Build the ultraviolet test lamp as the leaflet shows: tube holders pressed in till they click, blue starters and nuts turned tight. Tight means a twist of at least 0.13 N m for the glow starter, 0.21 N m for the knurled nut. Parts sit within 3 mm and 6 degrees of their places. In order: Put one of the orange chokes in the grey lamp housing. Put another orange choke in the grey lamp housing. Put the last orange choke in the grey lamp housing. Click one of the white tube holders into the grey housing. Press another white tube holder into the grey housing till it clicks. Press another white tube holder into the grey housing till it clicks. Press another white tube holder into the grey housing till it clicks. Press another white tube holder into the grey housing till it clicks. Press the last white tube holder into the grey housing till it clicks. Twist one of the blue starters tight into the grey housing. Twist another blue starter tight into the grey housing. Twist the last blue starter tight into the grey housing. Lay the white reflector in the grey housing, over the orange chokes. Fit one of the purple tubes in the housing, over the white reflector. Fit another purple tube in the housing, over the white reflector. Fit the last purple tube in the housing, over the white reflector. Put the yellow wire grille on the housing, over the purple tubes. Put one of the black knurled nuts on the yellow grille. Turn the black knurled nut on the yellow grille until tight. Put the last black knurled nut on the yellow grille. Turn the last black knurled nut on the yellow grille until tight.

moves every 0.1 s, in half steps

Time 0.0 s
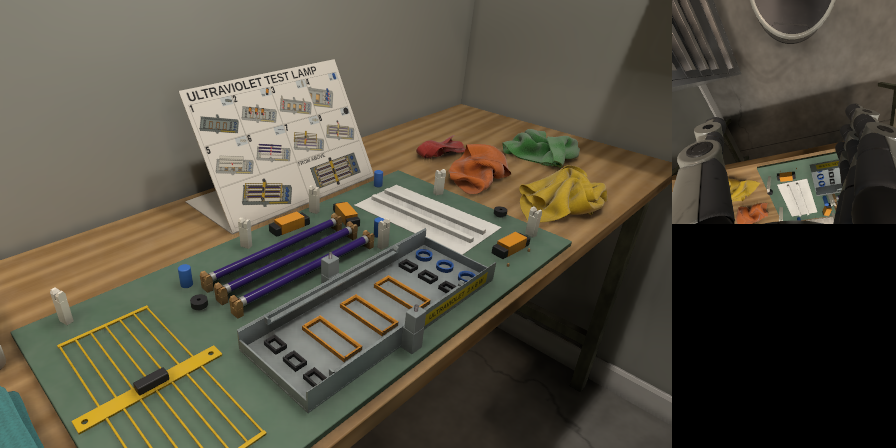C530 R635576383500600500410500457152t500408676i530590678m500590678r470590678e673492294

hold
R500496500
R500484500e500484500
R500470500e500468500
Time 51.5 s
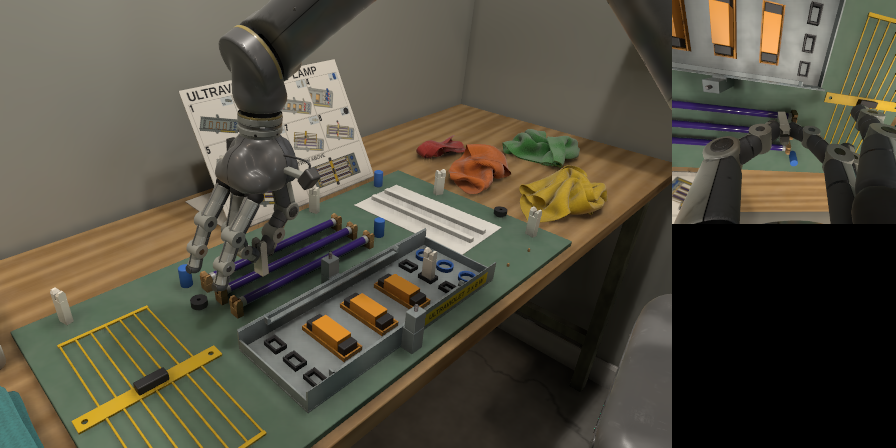C530 R474606415494600495433492426005t500485674i530595676m500513677r470595676e549484378

R532506395498514499500
R526518414498512499500
R518532439499508497500
R511544465
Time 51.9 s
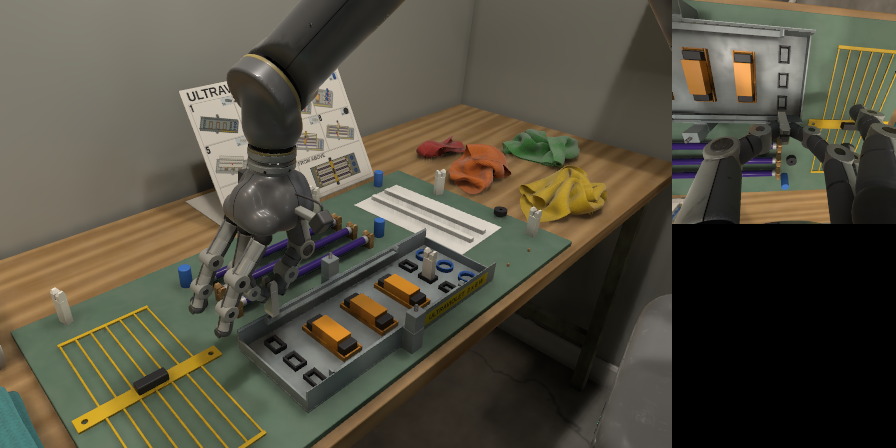C530 R479610399494600496427493432005t500485674i530594676m500513677r470595676e551477369

R505552487498502499500
R501544498
R500530500
R500516500
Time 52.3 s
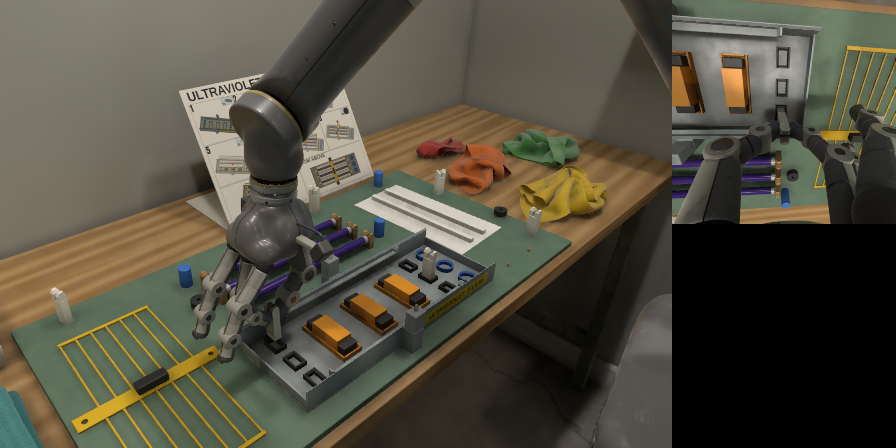C530 R479620397495600495426493433005t500485674i530594676m500513677r470595676e548481372

hold
hold
hold
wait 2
R502504501497500501500
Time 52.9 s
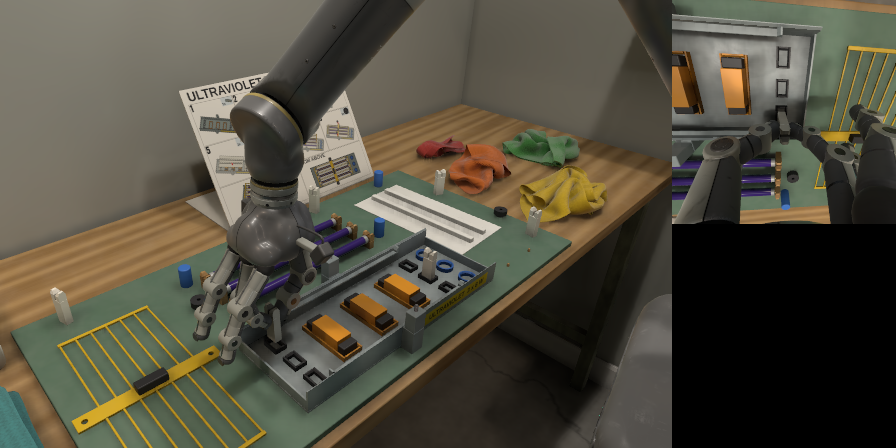C530 R479620397494600495427492432005t500485674i530594676m500513677r470595676e547481372

R503508499496500503500
R502512501497500505500
R502514501
R502516501
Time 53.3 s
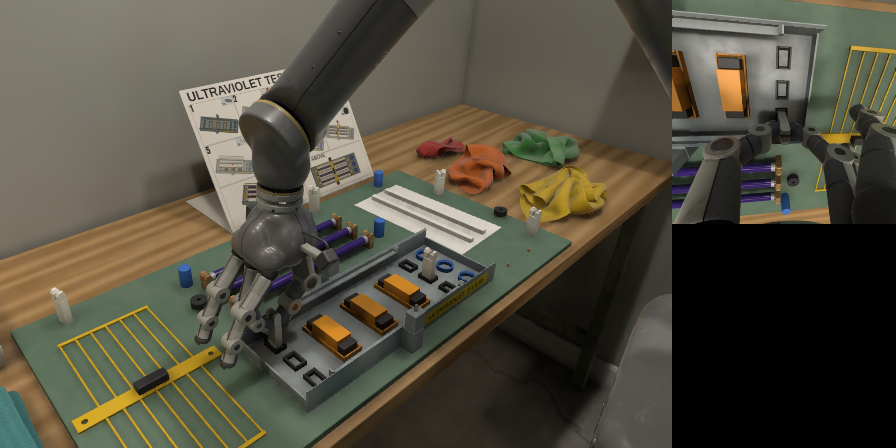C530 R480622397492599493427489433005t500485674i530594676m500513677r470595676e548482374

R500518500
R501518498498500499500
R501518498
hold
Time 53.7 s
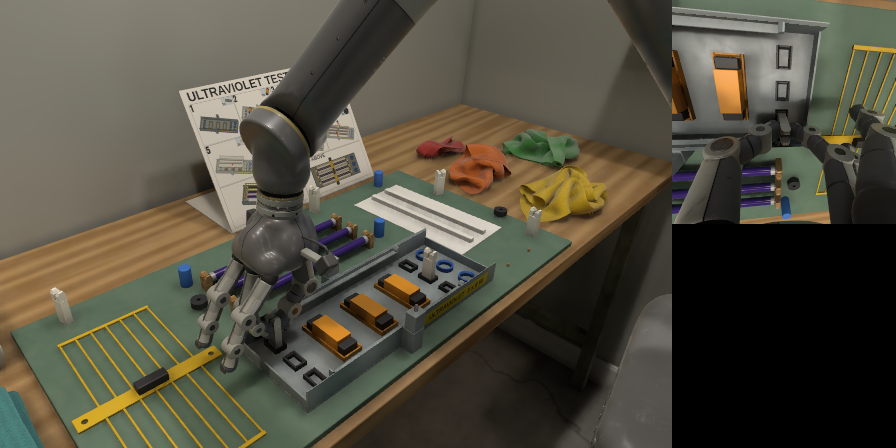C530 R480624397492599493427489433005t500485674i530594676m500513677r470595676e547483375

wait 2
R500506500
R500500500
R500498500
R501494498
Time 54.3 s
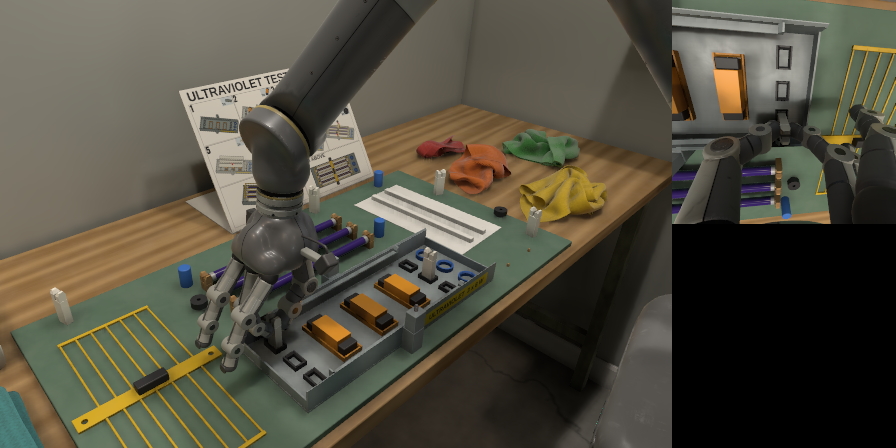C530 R480624397492599493427489433005t500485674i530594676m500513677r470595676e547483375

hold
hold
R500498500
R500502500t500520491m500468483
Rt500507497m500488495
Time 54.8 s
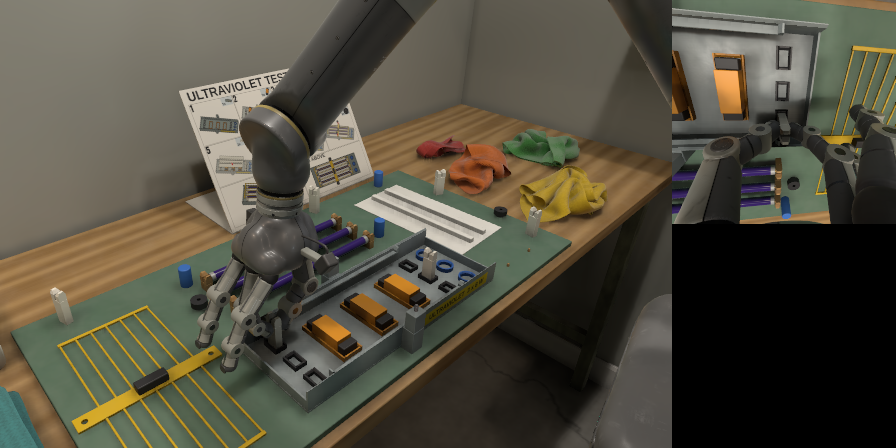C530 R480624397492599493427489433005t500485674i530594676m500513677r470595676e547483375

Rt500499500m500501500
Rt500498500m500502500
Rt500497500m500503500
hold
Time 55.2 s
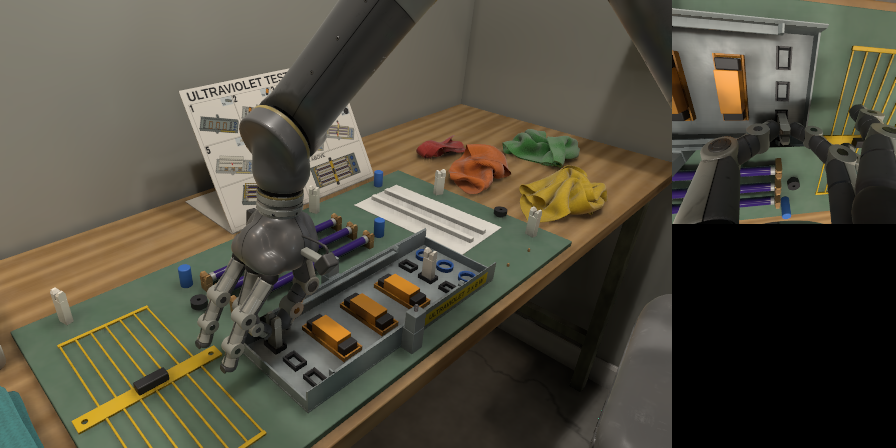C530 R480624397492599493427489433011t500482675i530594676m500516678r470595676e547483375

Rt500498500i500504498m500503500r500504498
Rm500502500
Ri500514493m500502500r500516491
Rt500498501i500516491r500517490
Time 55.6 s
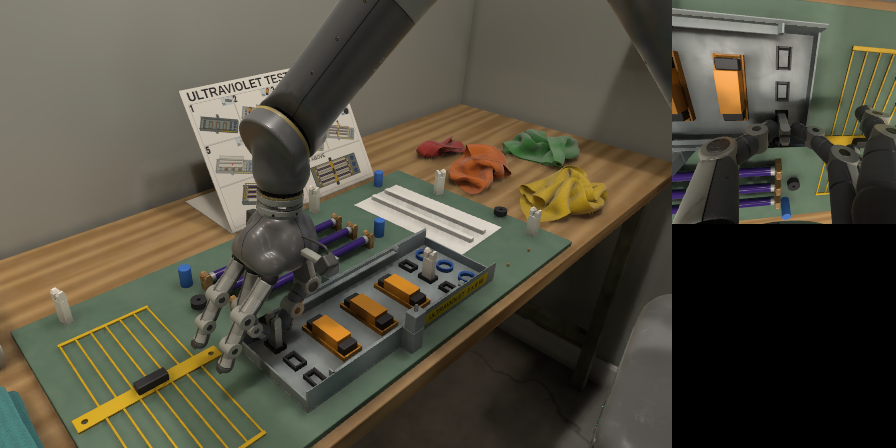C530 R480624397492599492427489433015t500480675i530600673m500518678r470601673e547483375

R500496500i500520488m500501500r500516490
R500488500t500498501i500516489r500514490
R502476501i500511492r500511492
R504456502i500506495m500501500r500507494
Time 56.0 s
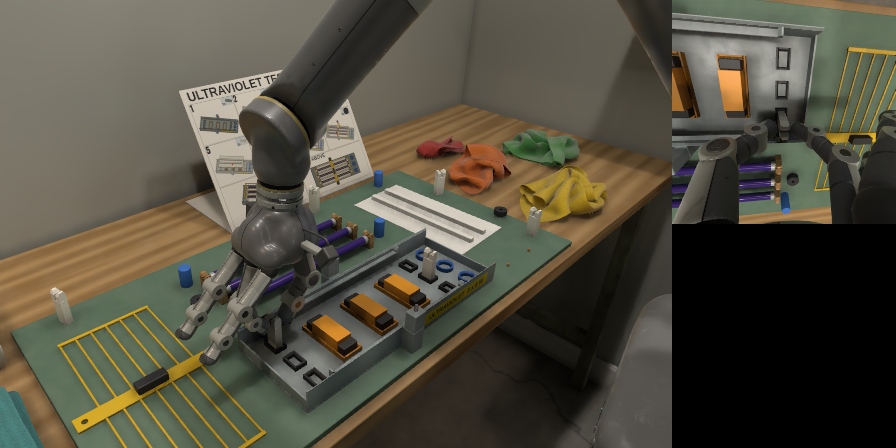C530 R480621397492599492427489433017t500479676i530621660m500519678r470621660e548482375

R506440505r500503497
R521442515i500501499r500503497
R543452529t500496500i500501499m500504500
R568470546500502500500
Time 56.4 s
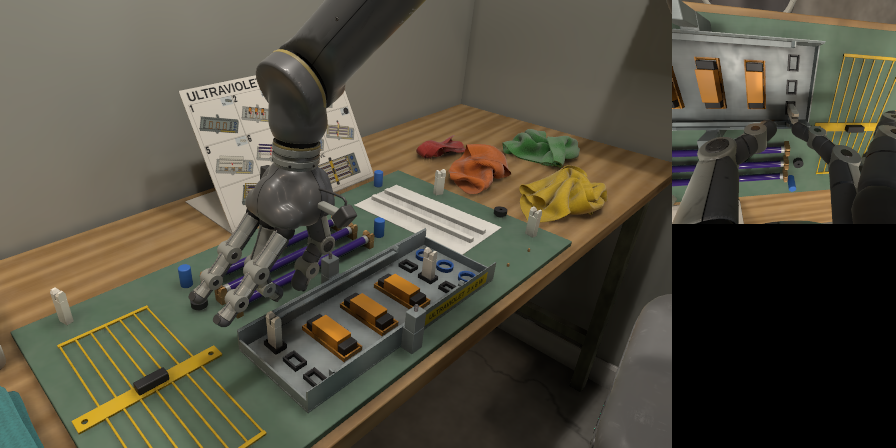C530 R485609400492599493427489433020t500478676i530623659m500521678r470622660e557475371

R587488558500504500500i500502498e543482500
R595498565499506497500r500504496
R598500568
R599500569501504498500
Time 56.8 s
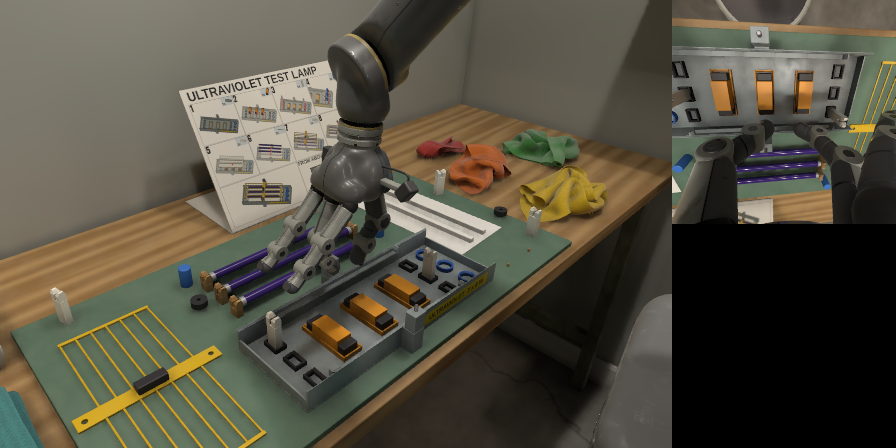C530 R508608416492599493425489435026t500475676i530623659m500524678r470622660e567472372

R602500568501504498500i500503497r500503497
R600500567501504498500
R599500569501506498500r500503497
R599500569
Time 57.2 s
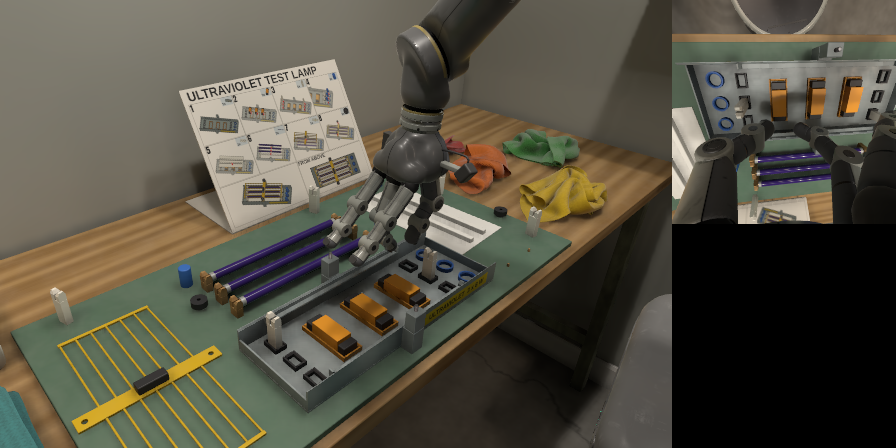C530 R528608430492600494423490437026t500475676i530622659m500524678r470621660e576471375

R600500567501504498500
R600500567501504498500r500503497
R600502567501504498500
R599502569501506498500
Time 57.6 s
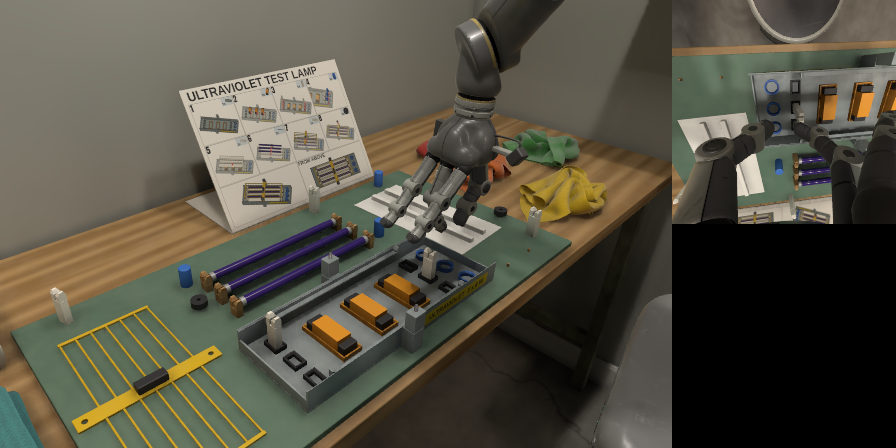C530 R553608447493600494421491440026t500475676i530622659m500524678r470620661e583473381

R599500569r500503497
R600500567501504498500
R600500567501506498500r500503497
R599500569r500503497
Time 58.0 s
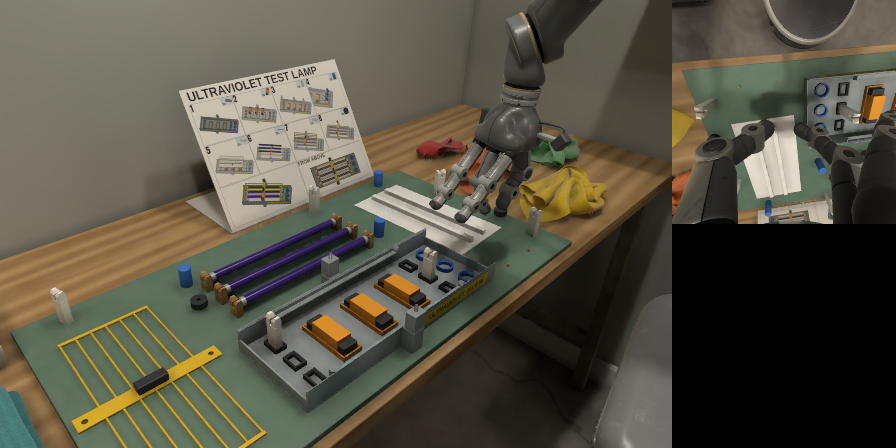C530 R573608460493600494419491443026t500475676i530622659m500524678r470618662e591477388

R599500569503504499500r500503497
R597504566503504499500r500503497
R589508559501504498500
R570514547501504498500r500505496
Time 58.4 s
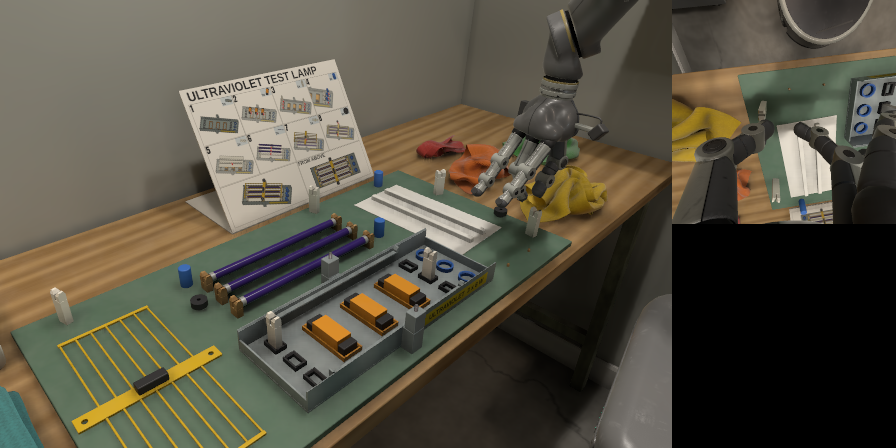C530 R594608475493600495417491445026t500475676i530622659m500524678r470616665e599484397

R550520535
R525520517r500506495
R509518505r500505496
R502510501r500504496
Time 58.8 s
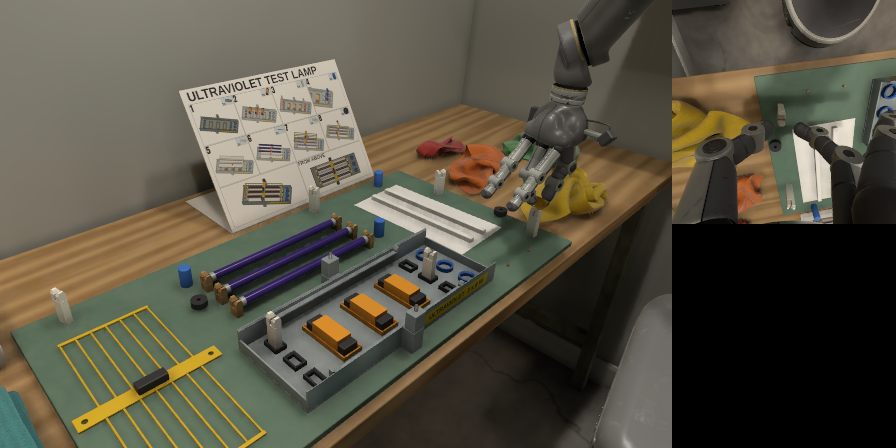C530 R601613480493600495417492446026t500475676i530622659m500524678r470622659e602488401

R500502500
hold
hold
hold
R500506500
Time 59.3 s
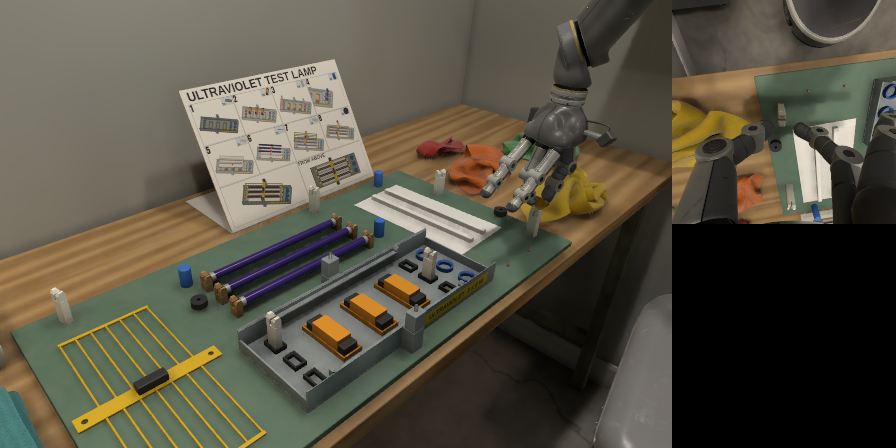C530 R601613480494600496417492446026t500475676i530622659m500524678r470624657e602488401

R499512502500502500500
R499524502
R499536502
R500538500
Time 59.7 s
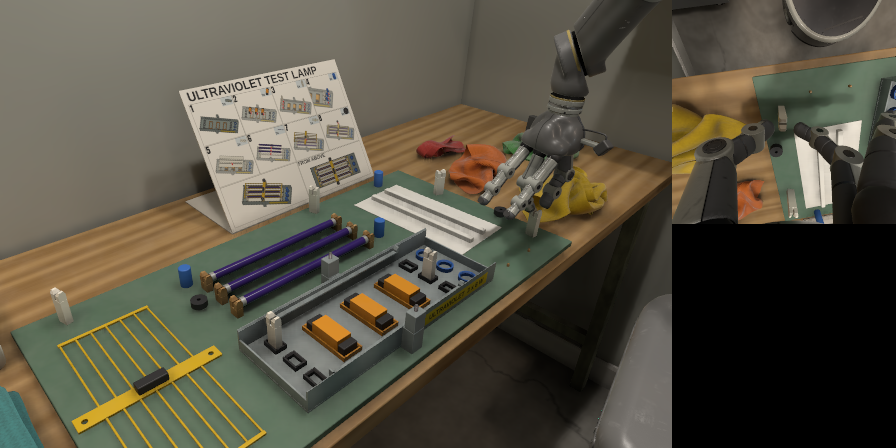C530 R601618480494600495416492446026t500475676i530622659m500524678r470624657e603491404

R500532500t500504500i500502498m500497500
R498522499t500505500m500496500
R498510499
R500504500t500505500m500496500
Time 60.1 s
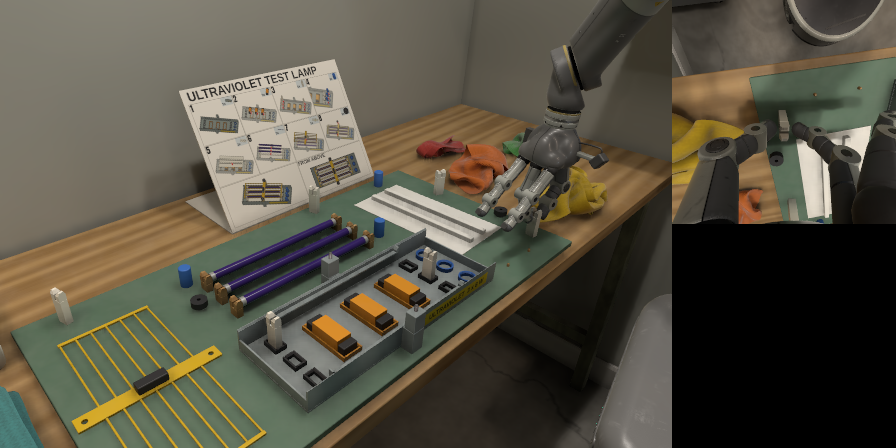C530 R601624480494600496416492446019t500479676i530621660m500520678r470624657e603493406

Rt500504500m500496500
R500500500t500504500m500496500
Rt500504500m500496500
Rt500504500m500496500
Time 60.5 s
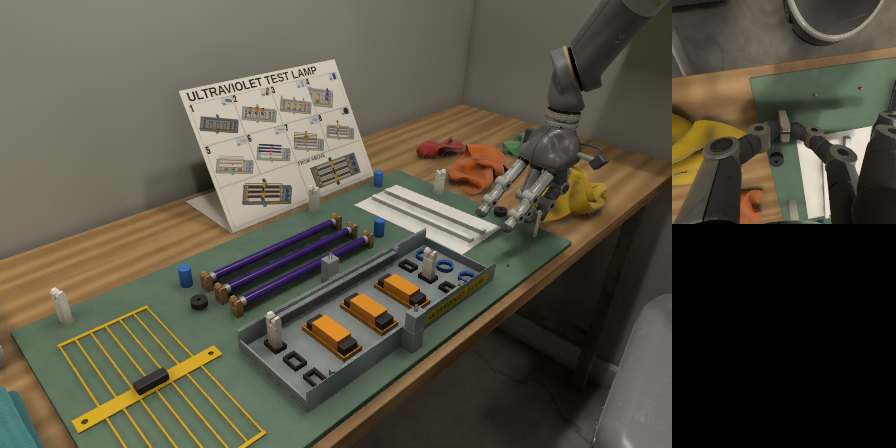C530 R601624480494600496416492446010t500483676i530621660m500516678r470624657e603493406

Rt500501500m500499500
R500498500t500511495i500501499m500482492r500496503
R500492500t500521489i500498502m500467482r500493506
R499480497t500528485i500494505m500459475r500492506
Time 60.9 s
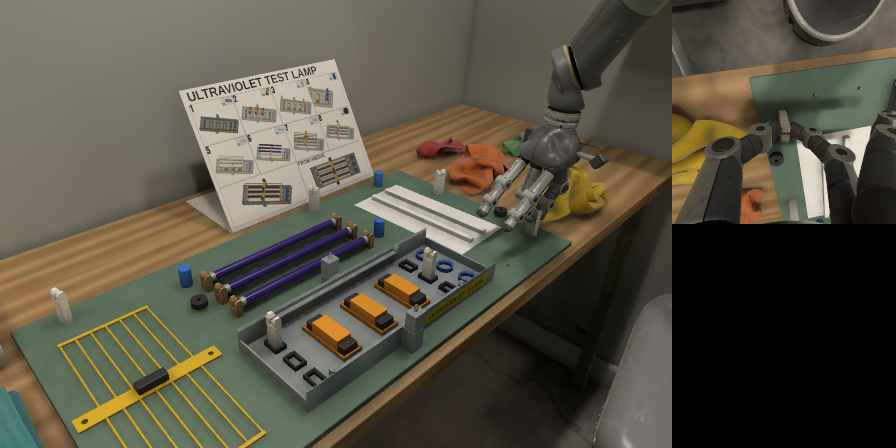C530 R601623480494600496416492446006t500485675i530620661m500514677r470621660e603493405

R490470488i500492506r500492506
R474462476500498500500i500492506r500492506
R450466456500494500500i500494505r500492505
R430480435500492500500i500494504r500492505
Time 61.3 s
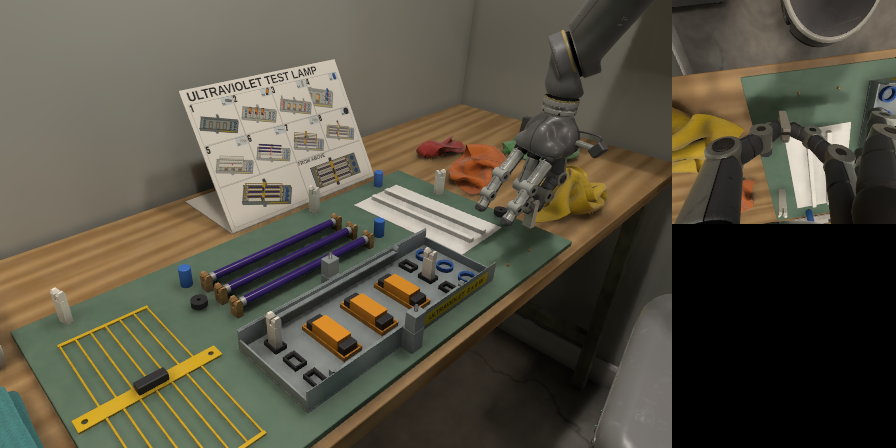C530 R595616475494600496417492444005t500486675i530612668m500514677r470611667e600486399

R417490421500492500500i500496503r500492505
R411496416498492499500i500498501r500492505
R408500412498490499500r500492504
R406500411500490500500r500492504
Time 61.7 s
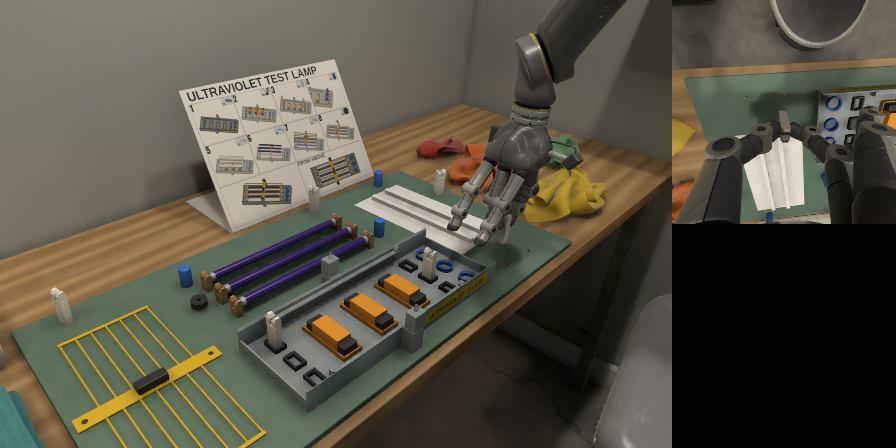C530 R576615456494600496421493439005t500486675i530604673m500514677r470601673e592477389

R408500412500490500500r500493503
R410500413497490501500
R419506425497492501500
R436514440497494501500
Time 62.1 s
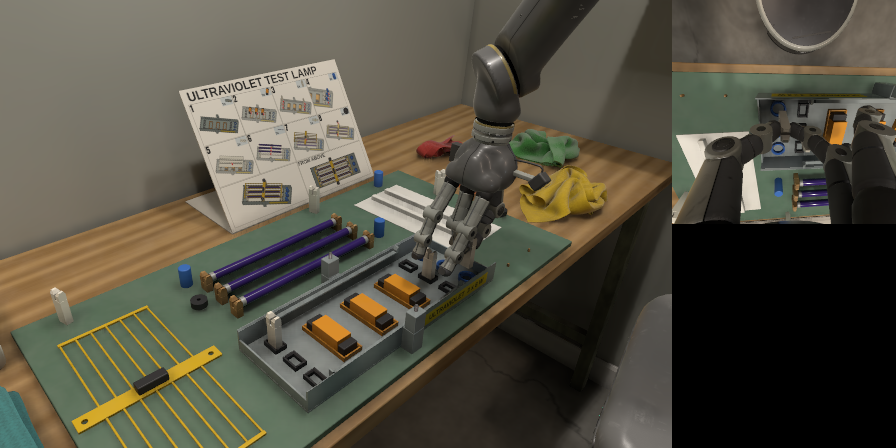C530 R556615438495600496425493434005t500486675i530603673m500514677r470595676e585472380

R459516461499496502500
R479516480
R493512492
hold
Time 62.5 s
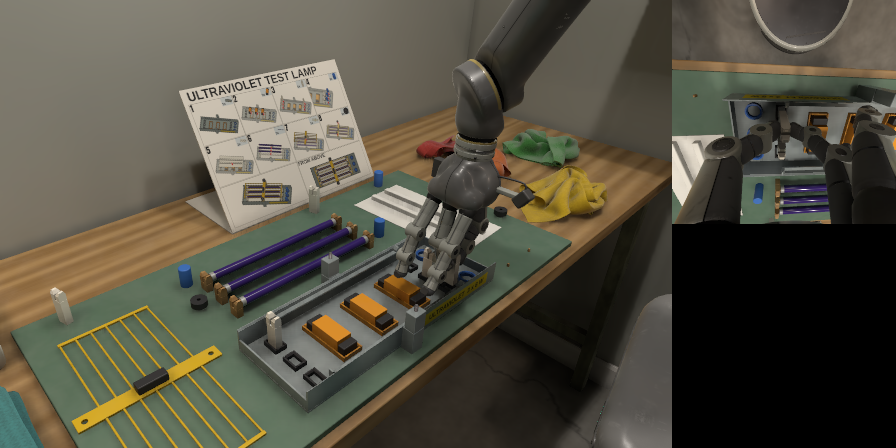C530 R550619432494600495427493432005t500486675i530603673m500514677r470595676e582473380

hold
hold
hold
R499504502498498499500e492504503
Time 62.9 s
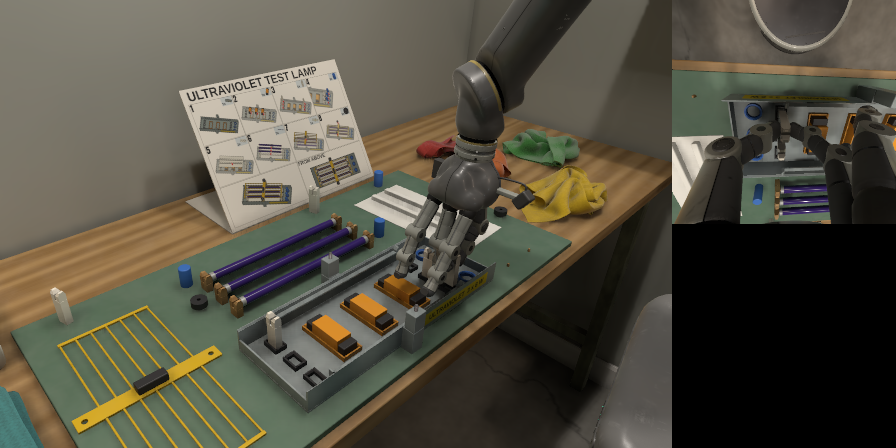C530 R550619432494600495427492432005t500486675i530603673m500514677r470595676e583473380

R500508504497498501500e493506510
R500512504497500501500
R503516504
R502518501499500502500
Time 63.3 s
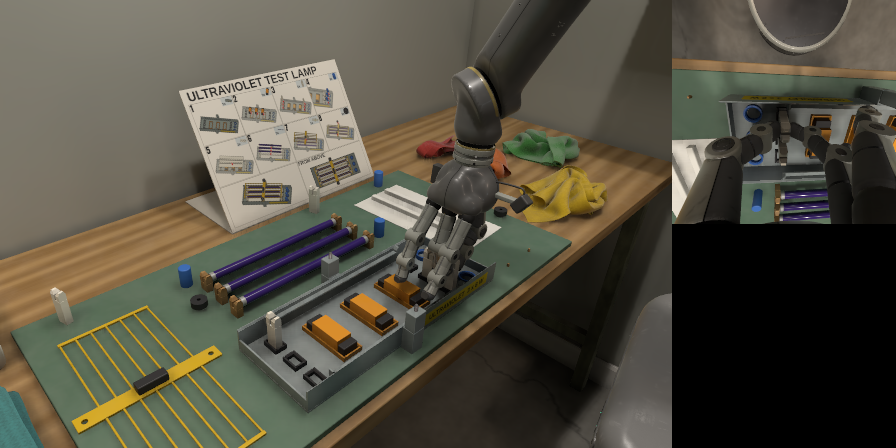C530 R550622432494600493427491432005t500486675i530603674m500514677r470595676e581474383

R500518500
R501518498
R500518500
R500514500
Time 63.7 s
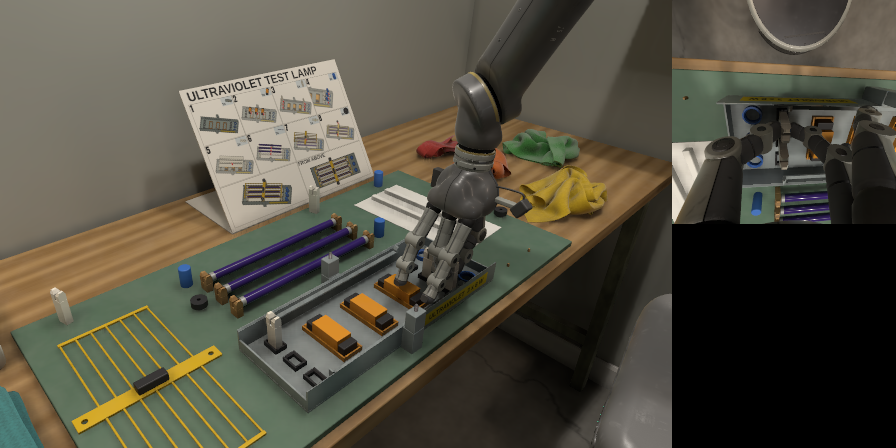C530 R550623433493600493427490432005t500486674i530603674m500514677r470595676e581475385

hold
hold
R498506499
R498502499
R500498500
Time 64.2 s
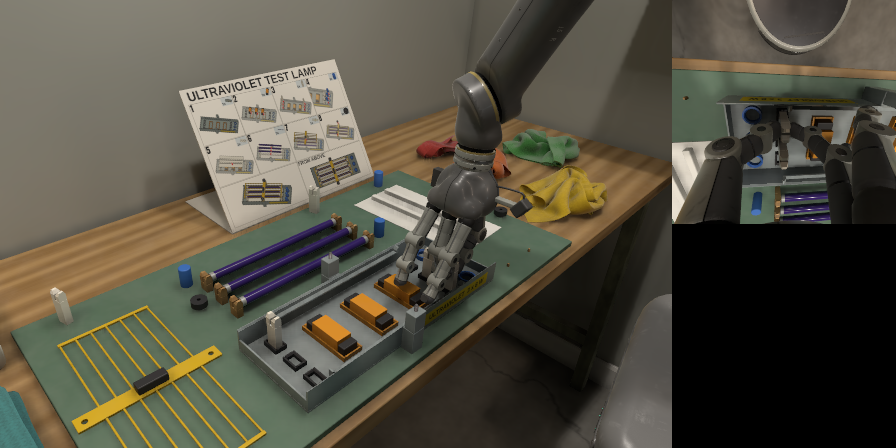C530 R550623433493600493427490432005t500486674i530603674m500514677r470595676e581475385

R500496500
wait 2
R500500500
R500502500t500520490i500504498m500468483
Rt500507497i500501499m500488495
Rt500499500i500499500m500501500
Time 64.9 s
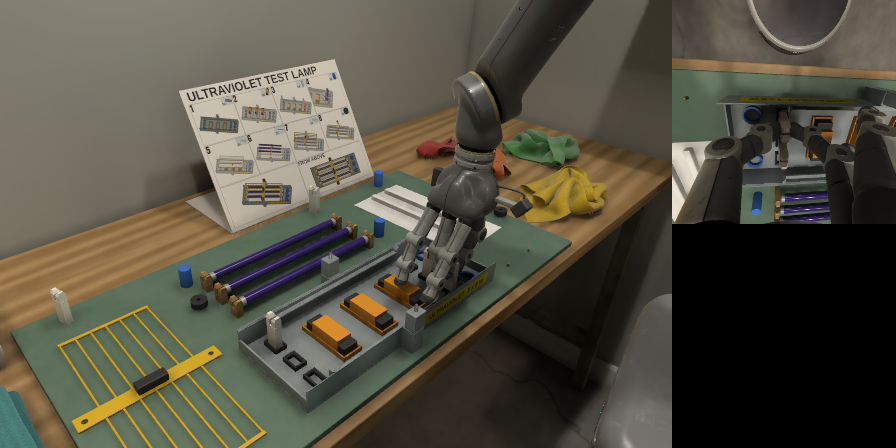C530 R550623432493600493427490432005t500486675i530604673m500514677r470595676e582475384

Rt500498500i500499501m500502500
Rt500497500i500496502m500502500
Rm500502500
Rt500497500i500501499r500504498
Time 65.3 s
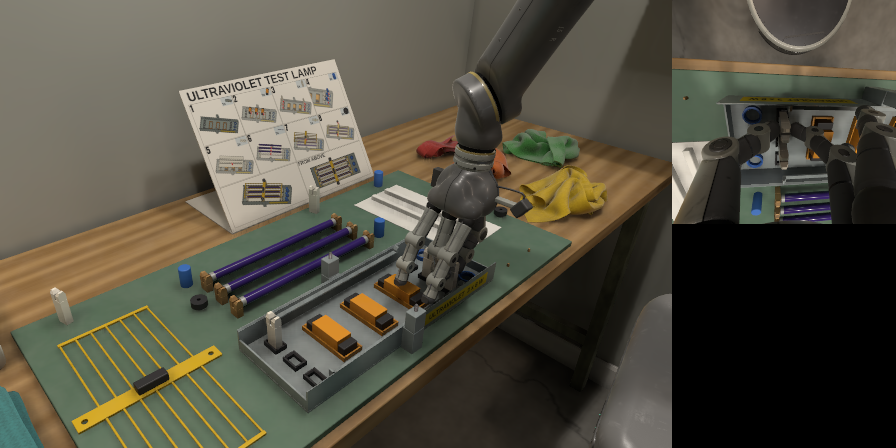C530 R550623432493600493427490432012t500482675i530600675m500517677r470595676e582475385

Ri500504498r500505498
Rt500497500i500513492m500501500r500514492
Rt500497501i500516489r500516491
R500498500i500512491m500501501r500516490
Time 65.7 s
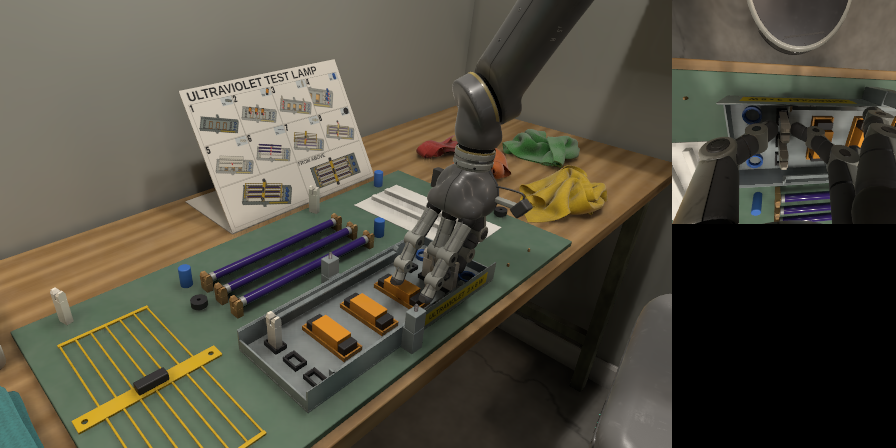C530 R550623432493600493427490432016t500480675i530611668m500519677r470607669e581475385

R500488500i500511491m500501501r500515490
R500476500i500509493r500512491
R495458504500506500500
R489444512500514500500t500496500m500504500r500504497
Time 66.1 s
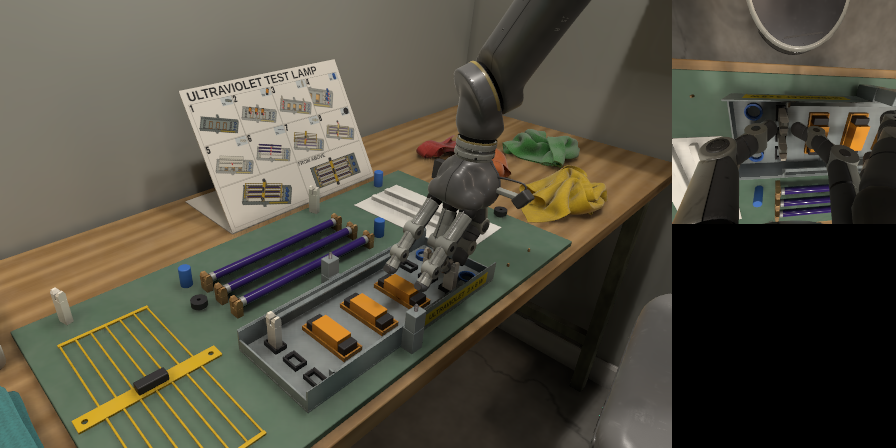C530 R550618433493600493426490433018t500478676i530623658m500520678r470623659e582473381

R476450528498534499500i500501499
R461464545497556501500
R444482566498576504500
R433494578500590504500
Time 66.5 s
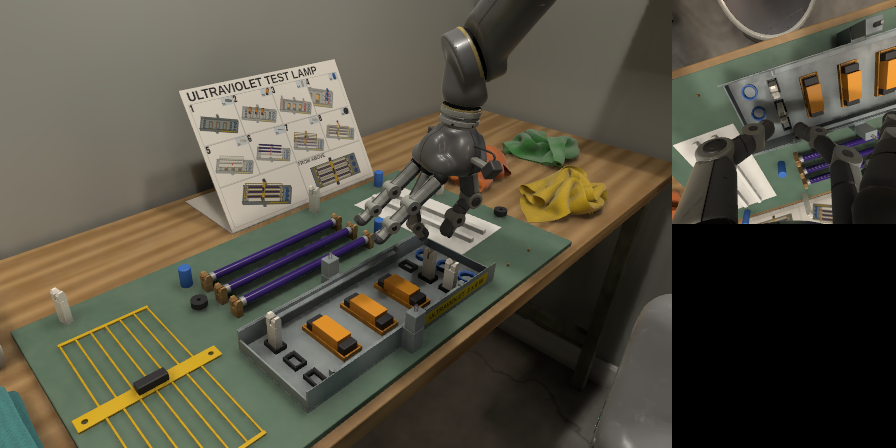C530 R542610443490599496406489469025t500475676i530624657m500523678r470625657e578473380

R431500581501596503500
R430502579501596503500
R431502577503594504500
R432500580504594505500
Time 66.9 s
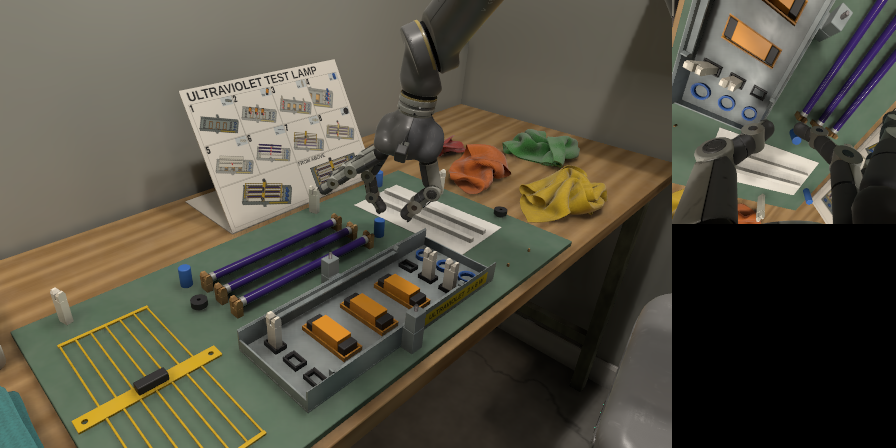C530 R528610459488599503406488532026t500475676i530624657m500524678r470625657e565481386

R431500577505594503500
R432500575505592503500
R431502577506590501500
R432502580506592501500
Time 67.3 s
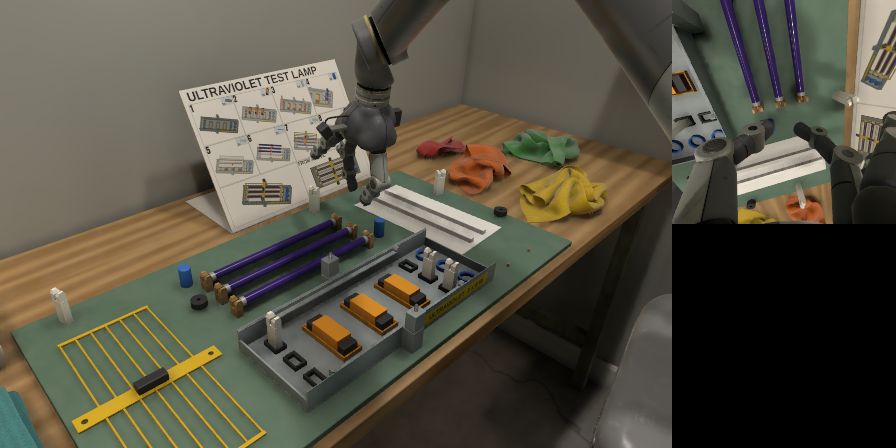C530 R511609478494599513459485590026t500475676i530624657m500524678r470625657e547493389

R435502574506586501500
R443502563504572500500
R454502555504562500500
R459502549504556500500
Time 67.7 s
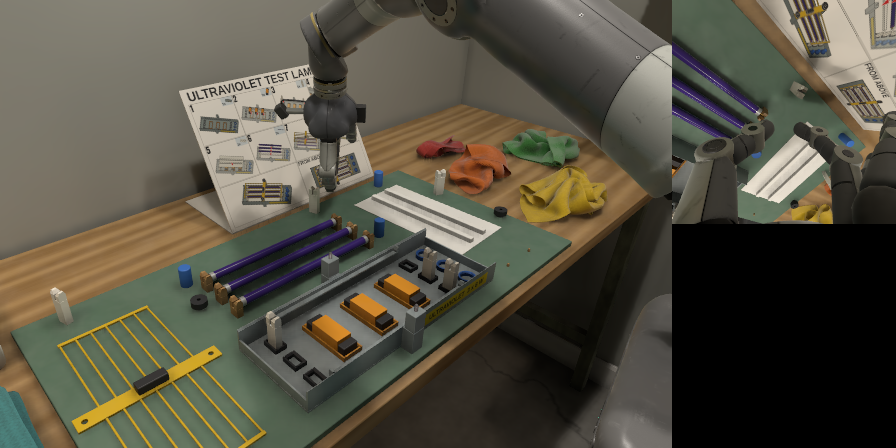C530 R499610493503599517516483597026t500475676i530624657m500524678r470625657e533513394

R466506539504544500500
R472510533504536500500
R477510531503532499500
R482512522502524501500
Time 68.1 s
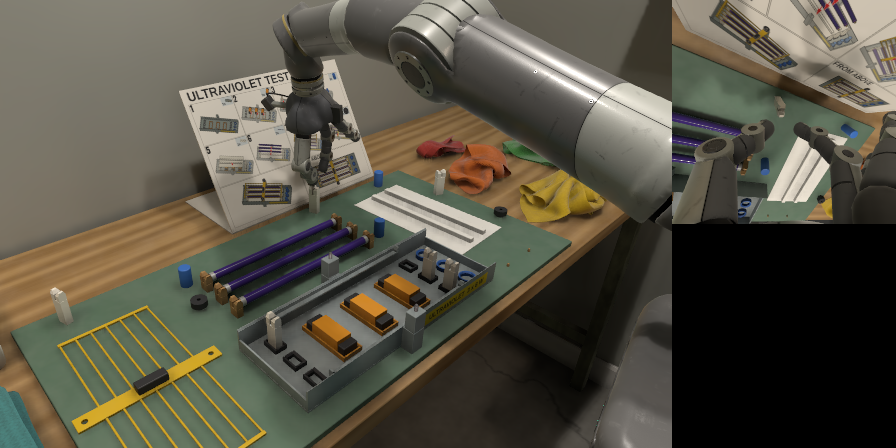C530 R492611500509598517543481588026t500475676i530624657m500524678r470625657e531532402

R489514512502512501500
R497508505500506500500
hold
hold
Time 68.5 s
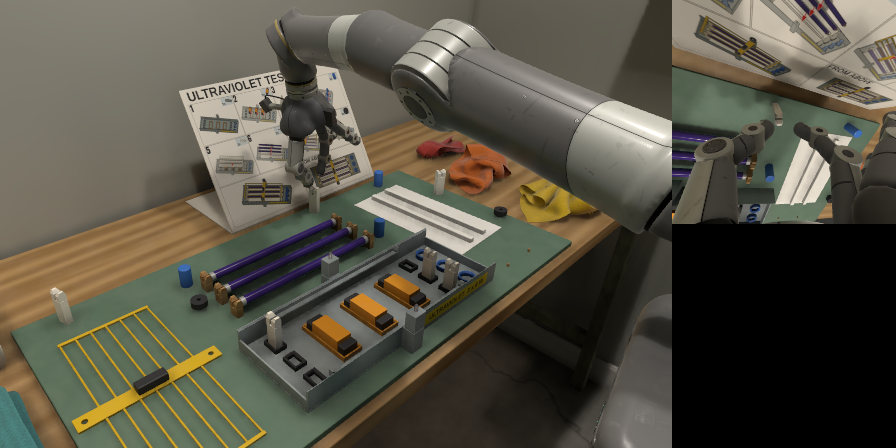C530 R491613502511598516551481584026t500475676i530624657m500524678r470625657e533539405

hold
hold
R500506500500498500500
R498514499500496500500
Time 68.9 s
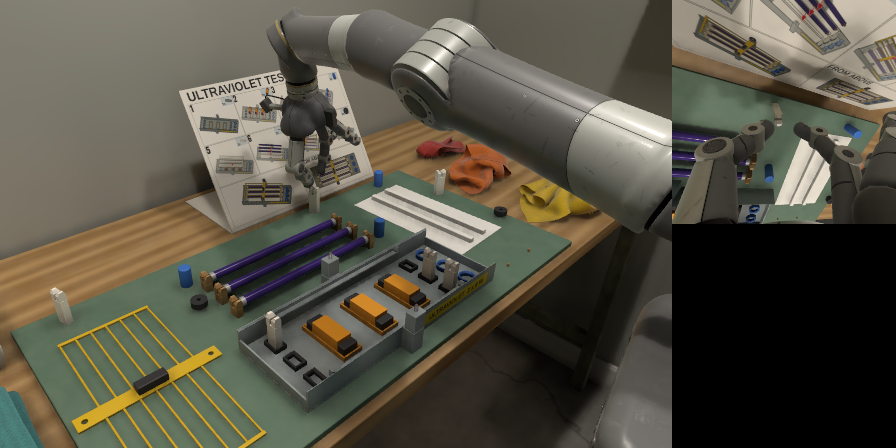C530 R491614502510598516551481584026t500475676i530624657m500524678r470625657e533539405

R498526499502496501500
R500534500
R500534500500498500500
R498532499t500504500m500495500
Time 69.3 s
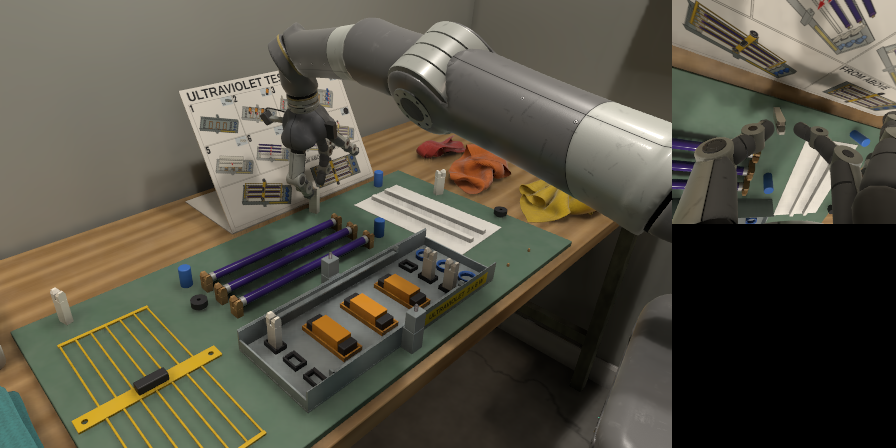C530 R491619502510598517549480585026t500475676i530624657m500524678r470625657e532540405

R498522499t500505500
R500512500m500495500
R500504500t500505500m500494500
Rt500505500m500495500
